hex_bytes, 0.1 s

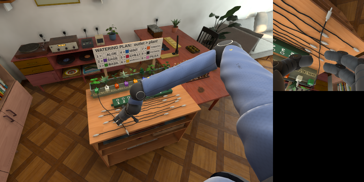R -100 755 473, -32 87 37, -67 7 -74, 22, tips 0 -23 159, 15 21 160, -15 22 160. Base. Camera 920, 0 73 69, 100 0 0

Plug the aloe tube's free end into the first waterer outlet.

802809800802803595DA6800800800800800800800800800800800800
